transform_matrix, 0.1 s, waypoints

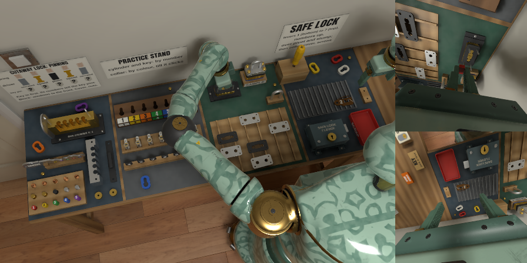R 421 -241 248, 0 -1 -100, 0 100 -1, 84. L 574 206 122, 1 -26 -96, 100 0 1, 13. Base. Camera -15 434 1258, 35 -7 -93, -21 -98 0
right matrix: -1.000 0.000 0.004 0.421 0.000 1.000 -0.011 -0.241 -0.004 -0.011 -1.000 0.248; gripper: 0.084
left matrix: -0.001 1.000 0.010 0.574 0.965 0.003 -0.263 0.206 -0.263 0.009 -0.965 0.122; gripper: 0.013
base: 0.000 0.000 0.000

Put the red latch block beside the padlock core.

right matrix: -1.000 0.001 0.004 0.421 0.001 1.000 -0.009 -0.240 -0.004 -0.009 -1.000 0.248
left matrix: -0.001 1.000 0.010 0.579 0.965 0.003 -0.263 0.205 -0.263 0.009 -0.965 0.113; gripper: 0.000
base: 0.001 0.000 0.000
